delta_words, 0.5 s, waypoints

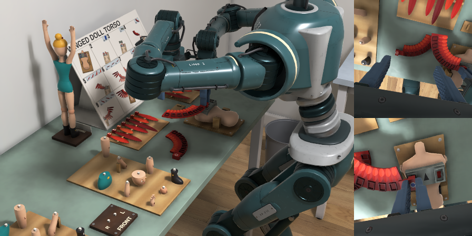R 96 819 1516, 0 100 -1, 48 1 87, 11. L -20 710 1382, 0 100 -1, 48 1 87, 77. Base. Camera 909, 0 50 86, 100 -1 0

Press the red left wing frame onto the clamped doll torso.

R down 12 tipaway 1 close 10 L left 1 up 1 tipaway 0 B500500500
